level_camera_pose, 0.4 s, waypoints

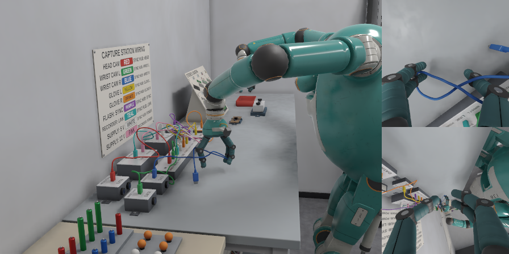R 236 271 1808, -5 67 -74, 93 -25 -29, 23, tips 0 -21 145, 12 19 147, -12 19 147. L 68 433 1275, -1 100 -2, -90 -2 -43, 72, tips 0 45 145, 12 -44 147, -12 -44 147. Base. Camera 1275, -1 24 97, 100 3 0
R559568702495567426593475471023t500500500i500500500m500500500 L517608569499600498410498457072t500500500i500500500m500500500 B500500500

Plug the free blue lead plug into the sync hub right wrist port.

Rt500501499 L519597566499600498410498457073
